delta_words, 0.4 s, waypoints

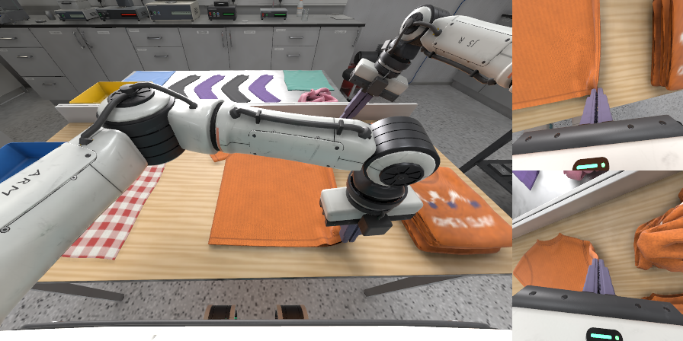R 290 318 501, -23 96 16, 89 27 -37, 2. L 204 383 143, 20 98 1, 98 -20 1, 3. Base. Head 0 49. Camera 428, 0 75 66, 100 0 0

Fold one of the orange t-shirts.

R left 38 up 26 tipaway 4 ccw 6 tipright 6 open 2 L left 12 up 10 away 1 tipright 4 open 1 B500500500 E501500
